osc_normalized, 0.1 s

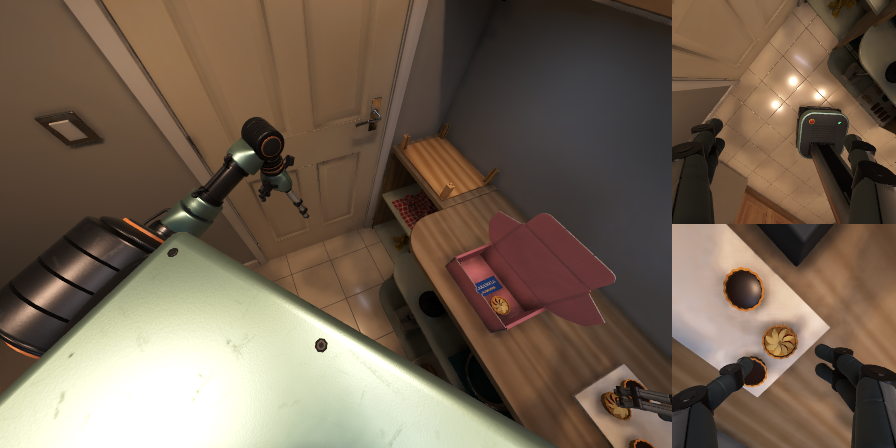R 387 -636 96, 0 -1 -100, -10 100 -1, 68, tips 0 -43 145, 12 41 147, -12 42 147. L 408 376 213, 0 -1 -100, 0 -100 1, 126, tips 0 75 145, 12 -74 147, -12 -74 147. Base. Camera 119 44 764, 47 25 -85, 48 -88 0

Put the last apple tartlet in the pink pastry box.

[-0.005, -0.009, -0.004, 0.005, -0.002, 0.000, -0.08, 0.000, 0.000, 0.000, 0.000, 0.000, 0.000, 0.000, 0.000, 0.000, -0.005, -0.010, 0.006, 0.005, -0.002, 0.000, -1.00, 0.000, 0.000, 0.000, 0.000, 0.000, 0.000, 0.000, 0.000, 0.000, -0.002, -0.009, -0.001]
